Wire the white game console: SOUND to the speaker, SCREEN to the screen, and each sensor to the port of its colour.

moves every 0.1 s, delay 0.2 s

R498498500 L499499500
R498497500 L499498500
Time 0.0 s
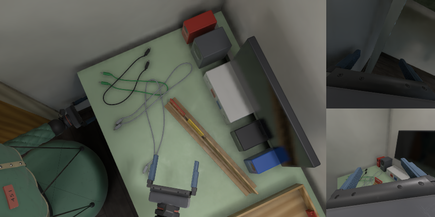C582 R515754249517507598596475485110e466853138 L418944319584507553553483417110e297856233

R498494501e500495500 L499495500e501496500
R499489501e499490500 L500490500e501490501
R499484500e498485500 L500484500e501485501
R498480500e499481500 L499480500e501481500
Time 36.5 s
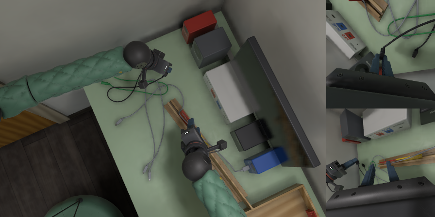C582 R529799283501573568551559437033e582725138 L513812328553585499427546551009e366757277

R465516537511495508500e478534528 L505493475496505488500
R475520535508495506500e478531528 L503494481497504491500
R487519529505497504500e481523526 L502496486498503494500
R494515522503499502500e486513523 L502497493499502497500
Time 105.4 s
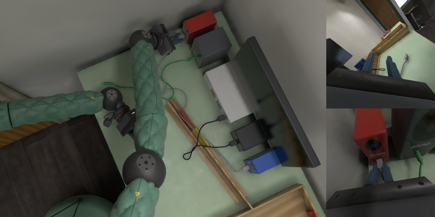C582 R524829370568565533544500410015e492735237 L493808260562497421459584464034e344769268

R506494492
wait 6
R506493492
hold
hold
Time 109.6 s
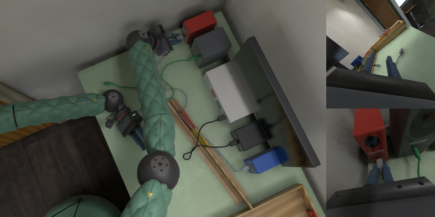C582 R523829369570564531541500409015e501740236 L493818260562497421459584464034e344778268

hold
R499498498
hold
hold
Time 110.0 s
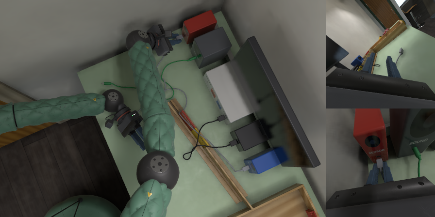C582 R522829369570564531541500409015e501740236 L493818260562497421459584464034e344778268

hold
hold
R501497497
hold
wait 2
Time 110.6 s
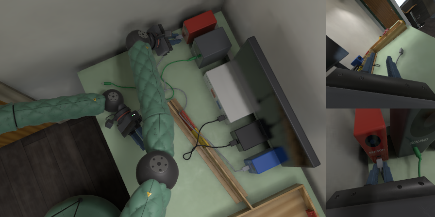C582 R522829369570564531541500409015e501740236 L493818260562497421459584464034e344778268

R502498498
R504498499
R505498499
R506498499500500501500
R508498499
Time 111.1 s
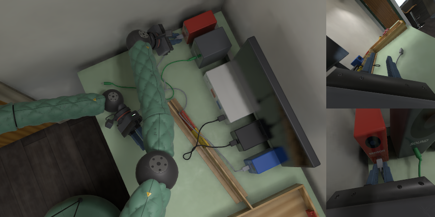C582 R523829369570564532541500409015e500740237 L493818260562497421459584464034e344778268

R509498499
R509498498
R509498498
R510498498
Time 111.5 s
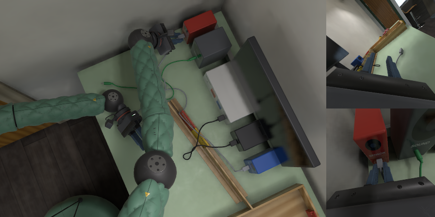C582 R525829370570564532541500409015e499740237 L493818260562497421459584464034e344779268

R511498498
R512498498
R513498498
hold
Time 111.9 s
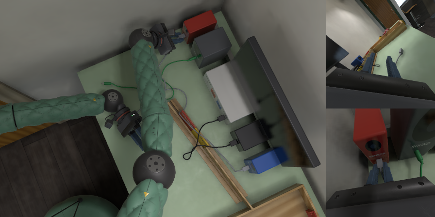C582 R525829370569565531541500409015e499740237 L493818260562497421459584464034e344779268

hold
R508498498
R504498497
R501498497
R499498496
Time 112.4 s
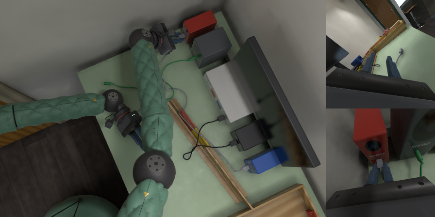C582 R525829370569565532541500409015e499740237 L493818260562497421459584464034e344779268

R499498496
hold
hold
R499498496500500500518 L500497491501501500500
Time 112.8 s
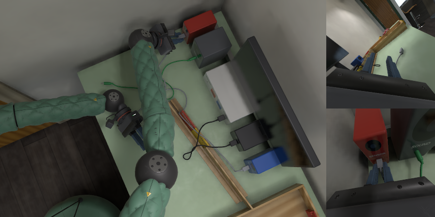C582 R525829370570564532541500409015e500740236 L493818260562497421459584464034e344778268

L500496481501503500500
R499498496 L501494472501505501500
R500496496 L501493466501506501500
R494492494 L501491459501507501500
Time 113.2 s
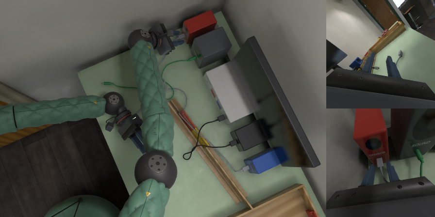C582 R524829370570564532541500409033e500740236 L493817254559498419457584467034e344779268

R488487493500498501500 L500491454501507501500e509500501
R484485492500493501500 L500490453501508501500
R485487492500488500500e520495493 L500491457501507501500
R485490493500484500500e522494492 L500492462502507501500
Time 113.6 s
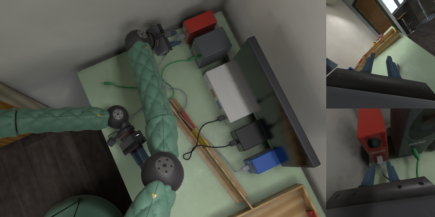C582 R520826368568565535545500411033e508739234 L493813236550499413453584472034e345779268

R486491493500482500500 L500493470501506501500
R485493492499481500500 L500494477501504500500
R485493492499481500500 L500496483501503500500
R485493492500480500500 L500497490
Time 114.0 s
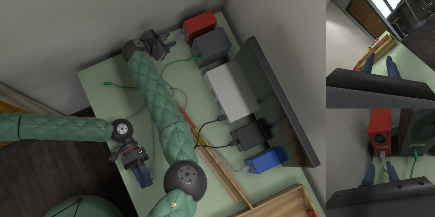C582 R513823365558564550566500425033e522735228 L493811223543501410450584478034e347779268

R486494492500480500500
R485495491499481500500
R484495490499481500500
R484496490500481500500
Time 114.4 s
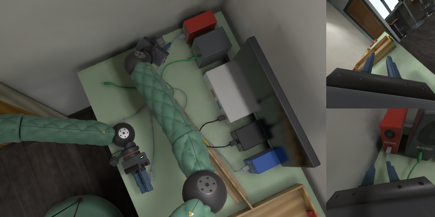C582 R507821362542565564584499446033e534732222 L493810220542502409450584479034e348779268

R485495490500481500500
R485496490499481500500
R484496490499481501500
R484497489500481501500e509488497
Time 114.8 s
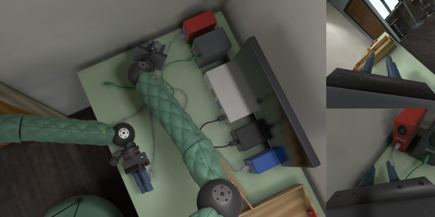C582 R501819358526565572595498468033e541730218 L493810220542502409450584479034e348779268

R484496488500481500500e508487499
R485496488499481500500
R484497488499481500500
R484495489500480500500
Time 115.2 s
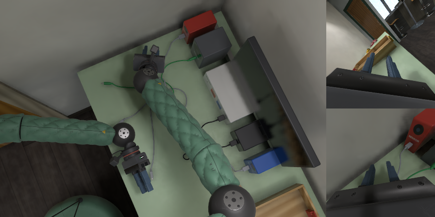C582 R494819353502566575600498499033e548722214 L494810220542502409450584479034e348779268

R483497487499480500500
R484497487499481500500
R484497487499481500500
R484497487499481500500
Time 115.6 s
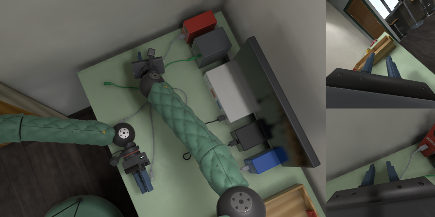C582 R488817349481566573596498527033e551713215 L494810220542502409450584479034e348779268

R484496487499481500500
R483497486499481500500
R483497486499481500500
R484497485499480500500
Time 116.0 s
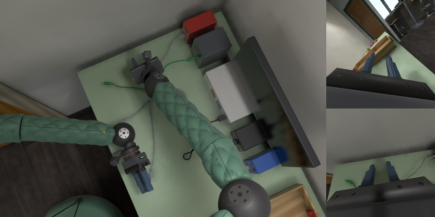C582 R481817344462566564585498552033e548699221 L494810220542502409450584479034e348779268

R485497485499481500500
R485497485500481500500
R485498485500481499500
R484499485499481499500
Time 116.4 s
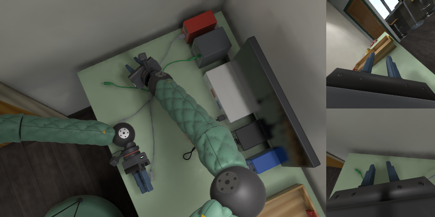C582 R475816338446567551568498574033e542688227 L493810220542502409450584479034e348779268

R485498485499481500500e482502513
R485500485499481500500e485511511
R487501485499481500500e486515510
R485501485499481500500e487516508
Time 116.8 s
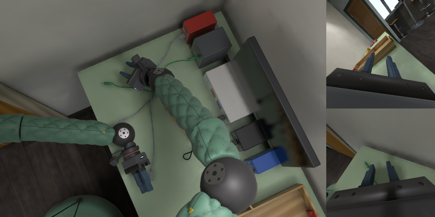C582 R470816333435567536548499588033e537685231 L493810221542502409450584479034e348779268

R485502486500481500500e488521507
R485504486500481500500e488526507
R486506487499482500500e486527507
R485512489499486500500e486532506
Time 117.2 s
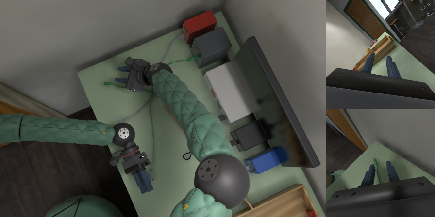C582 R463817326428568514518499598033e534690233 L493810220542502409450584479034e348779268

R484517492500490500500e487537504
R487518494500494500500e490538501
R491514497e493532498
R496507499e494523499
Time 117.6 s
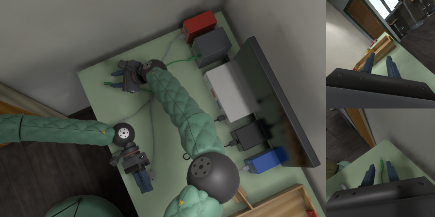C582 R457824323426568502502500600033e531700234 L493810221542502409450584479034e348779268

hold
hold
R500498499
R499499499
